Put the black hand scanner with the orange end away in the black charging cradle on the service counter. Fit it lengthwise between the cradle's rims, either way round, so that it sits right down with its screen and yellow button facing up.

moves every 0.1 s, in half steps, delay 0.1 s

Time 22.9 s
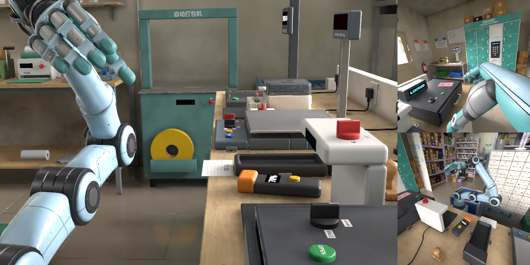C513 R471511411570565470493464407114t518487647i525624648m505625649r485625645l467623622e444571524

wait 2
Ri501500500r500488501l500497501
Ri502500500m502500500r500451492l502474508
Ri503500500r502430465l507437495
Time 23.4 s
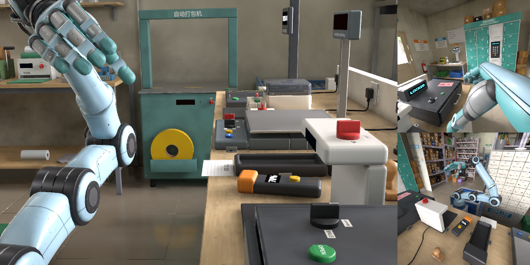C513 R471511411570565470493464407114t518487647i525624648m505625649r485622645l467622623e444571524

Rm502500500r503441437l509429462
Rr502473445l506454446
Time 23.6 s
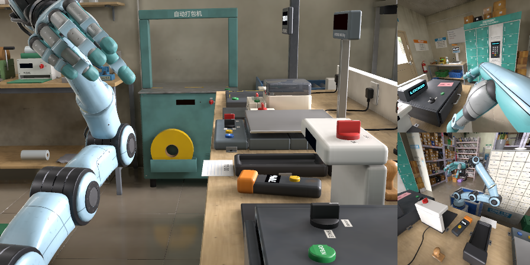C513 R471511411570565470493464407114t518487647i527624649m506625649r485574634l469591630e444571524

Rm501500500r501495471l501487458
Rl500500484
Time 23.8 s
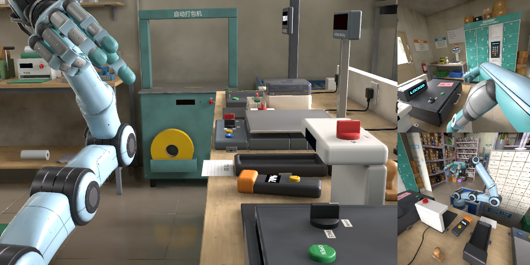C513 R471511411570565470493464407114t518487647i528624648m507625649r488547587l475545591e444571524

Rr501500498l501500496
R500500500498496501500l501500498
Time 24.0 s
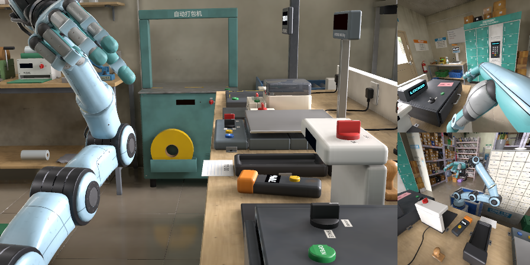C513 R471511411570565470493464407114t518487647i528624648m507625649r488547580l474545575e444571524

R497502499497490503500l501500498
R495502498493478505500
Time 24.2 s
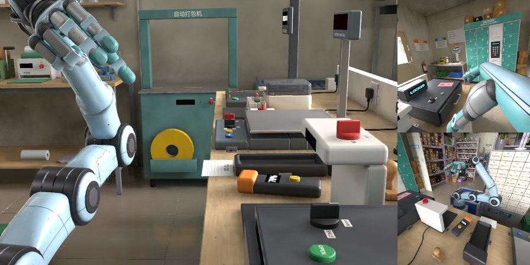C513 R471511411570565470494464407114t518487647i528624648m508625649r488547579l475545574e444571524

R492504497491468506500l501501498
R490506497490460506500l500501499
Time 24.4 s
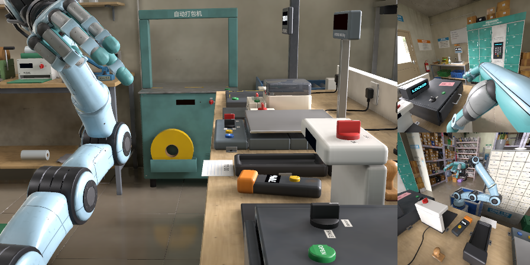C513 R470511411570566473499463407114t518487647i528624648m508625649r489547579l475545573e439569524

R492508497488456507500l500501499
R494508496488456507500l500501499
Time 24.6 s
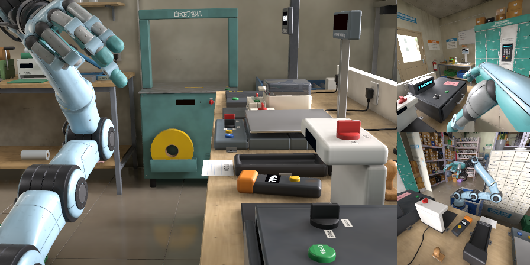C513 R470512411572567479511460409114t518487647i528624648m508625649r489547579l475546572e428566525

R499508496485456506500
R500510496485456506500
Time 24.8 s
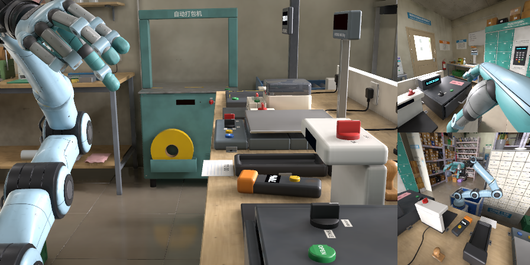C513 R469513411572568487524457413114t518487647i528624648m508625649r489547579l475546572e414562524

R504512494485456506500
R507512495484458504500
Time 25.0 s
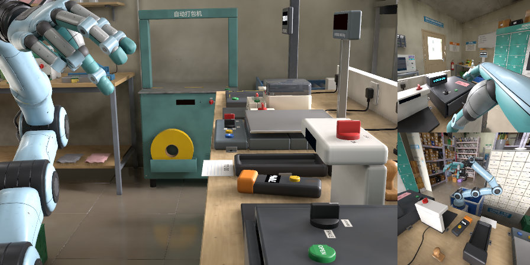C513 R469513411572569493537454419114t518487647i528624648m508625649r489547579l475547571e400557521

R511514496484458504500
R514516499483458505500
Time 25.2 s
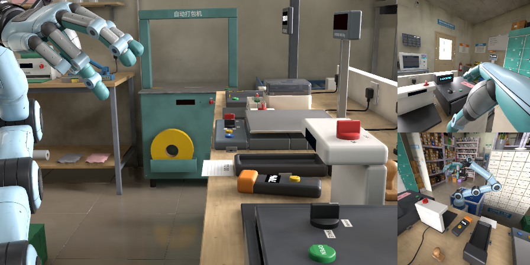C513 R470515411571570500548451427114t518487647i528624648m508625649r489547579l475547571e386552516

R520518496483458505500
R524520501483458505500
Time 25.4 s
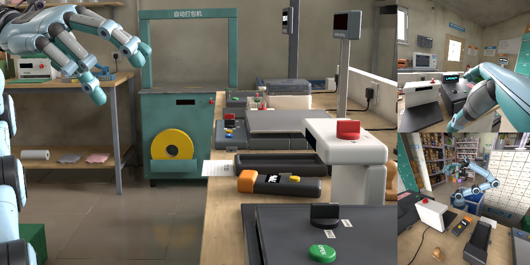C513 R471516411570571506558448437114t518487647i528624648m508625649r489547579l475547571e373548509

R527522502483458505500
R529522508484460504500e396448380
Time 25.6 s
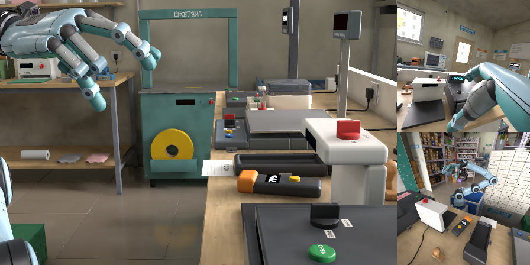C513 R473518411567573510566446448114t518487647i528624648m508625649r489547579l475547571e362542500

R530520510484464504500e428454395
R530520512486468503500e432458389
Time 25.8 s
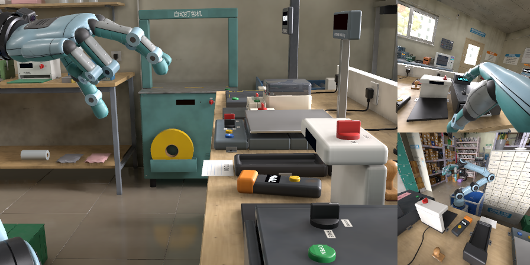C513 R475520412564575515573445460114t518487647i528624648m508625649r489547579l475547571e352537489

R530520512486470503500e414454360
R532522515484470504500e409452336
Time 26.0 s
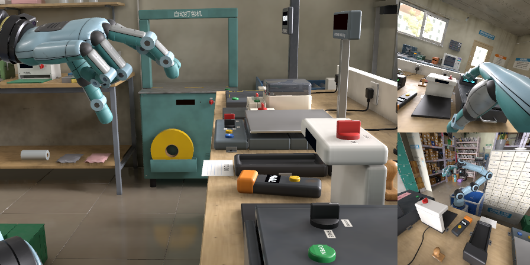C513 R478522413562577518578444470114t518487647i528624648m508625649r489547579l475547571e347533481

R534522521484468502500e434450345
R539526528482466503500
